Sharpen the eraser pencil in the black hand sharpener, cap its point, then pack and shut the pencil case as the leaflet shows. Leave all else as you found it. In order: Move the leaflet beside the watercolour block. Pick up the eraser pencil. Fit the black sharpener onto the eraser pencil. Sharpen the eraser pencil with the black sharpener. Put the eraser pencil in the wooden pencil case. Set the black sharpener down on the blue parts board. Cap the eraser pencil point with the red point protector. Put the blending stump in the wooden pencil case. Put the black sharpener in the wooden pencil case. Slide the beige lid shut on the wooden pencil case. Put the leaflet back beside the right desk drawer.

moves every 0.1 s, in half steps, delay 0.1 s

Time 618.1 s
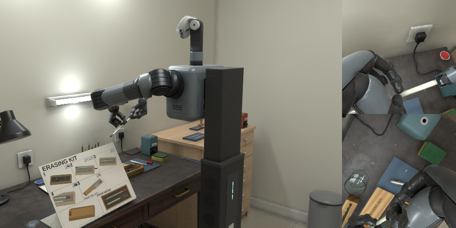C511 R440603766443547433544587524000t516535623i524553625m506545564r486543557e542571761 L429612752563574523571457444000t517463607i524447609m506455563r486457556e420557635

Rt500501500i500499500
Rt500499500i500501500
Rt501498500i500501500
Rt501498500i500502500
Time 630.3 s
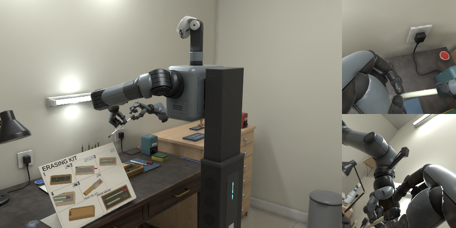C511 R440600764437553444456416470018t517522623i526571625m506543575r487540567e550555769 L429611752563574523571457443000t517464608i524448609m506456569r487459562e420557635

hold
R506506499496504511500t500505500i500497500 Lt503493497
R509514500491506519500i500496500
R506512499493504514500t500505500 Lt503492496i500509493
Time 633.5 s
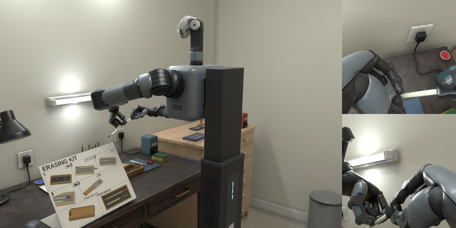C511 R441603763431548445427450547000t515539623i524556625m506545563r486543556e570555769 L429612751563574523571457444000t516463608i524448609m506455564r486458557e420557635

R499504498485512487500
R501502497485512487500e518516492
R501502497485512487500
R499504494485510485500
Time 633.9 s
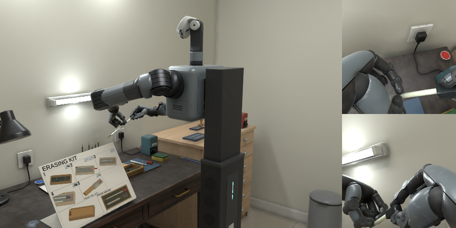C511 R441603763431547446428463559000t515538623i524556625m506545563r486543556e574557767 L429612751563574523571457444000t516463608i524448609m506455564r486458557e420557635

R499504492483508486500
R498504495479512483500
R498504495474516476500
R500502496473520473500
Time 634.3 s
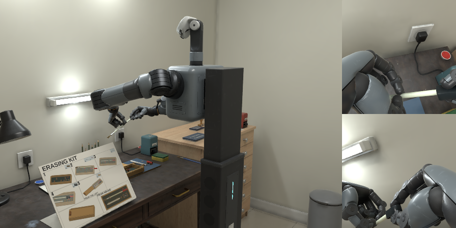C511 R441603762431547445431480570000t515539623i524556625m506545563r486543556e570547770 L428612751563574523571457444000t516463608i524449609m506455564r486458557e420557635

R500504496470520472500 Lt506484491i499517487m500500499
R499504492470518472500e438406499 Lt505486493i499515489
R498504490471518474500t506513495e421394489 Lt505489495i499513491m500501501r500500501
R499504492471520474500e404386475 Lt504492497i499510493m500501503r500501502
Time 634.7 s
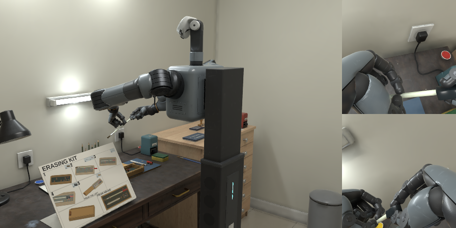C511 R442603762431547445442510581000t515539623i524556625m506545563r486543556e560528772 L428612751563574523571457444000t516462608i524448609m506455564r486458557e420557635

R499504494471520474500e399386460 Lt504495498i500507495m500501504r500501503
R498502495471520474500 Lt503496498i499506496m500500504r500501503
R498502495470520472500 Lm500500503r500501503
R498502495460526463500
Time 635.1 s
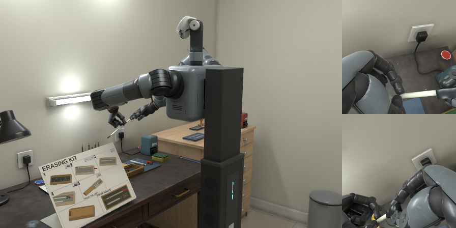C511 R442603762431547445459538583000t516538623i524556625m506545563r486543556e542506765 L428612751563574523571457444000t516463608i524448610m506456568r487459560e420557635

R498500496447536454500 Lt504494497i499507495m500500501r500500502
R498498495436544445500
R495496494429548440500e480488480 Lt504493497i499508494
R495498494427550439500e507524521
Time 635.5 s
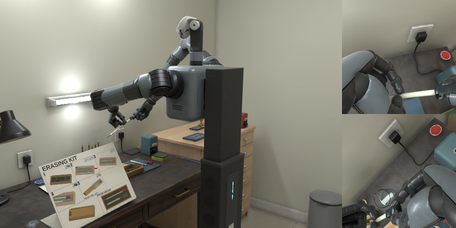C511 R442603761431547445502577563000t516538623i524556625m506545563r486543556e527492752 L428612751563574523571457444000t516463608i524448610m506456570r487459563e420557635

R497502499427550439500e519560546
R498500501441540452500e515562544 Lt503496499i499506497
R500500500472518475500
R497498497493504494500
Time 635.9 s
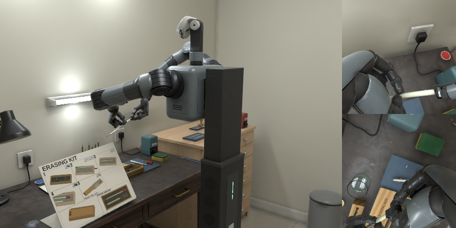C511 R442603762431548446548586516000t516538623i524556625m506545563r486543556e530501759 L428612752563574523571457444000t516463608i524448610m506456570r487459563e420557635

hold
Lt504495498i500507495m500500501
R498502496501498502500
R500504500502496504500e507506506 Lt504493497i500508494
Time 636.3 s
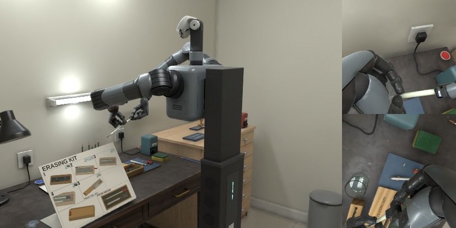C511 R442602761431548446549586515000t516538623i524556625m506545563r486543556e530502760 L428612751563574523571457444000t516464608i524448610m506456570r487459563e420557635

R498502501504496505500t502506498i499492497e512506508
R499500498507496506500t499500500i500499500
R498498496505496506500t500499500i500501500e511504506 Lt504491496i499510493m500500499r500500499
R499498498504496505500t501499500i500502500
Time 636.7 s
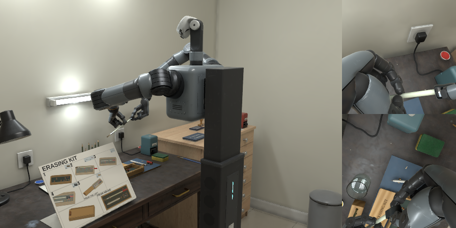C511 R442603762431548445545587520000t515537623i524557625m506545563r486543556e531502761 L428612752563574523571457444000t516464608i524448610m506456571r487459563e420557635

R500498500503496503500t501498500i500502500e511504506
R501498502503498503500t500497500i500503500e512506508 Lt504490495i499511492m500500498r500500499
R503498503503498503500t501490500i501509500m500499504r500499504 Lt504489495i499512492m500500497r500499498
R503498503504496505500t501483500i501514500m500500506r500499505 Li499512491m500500497r500500497
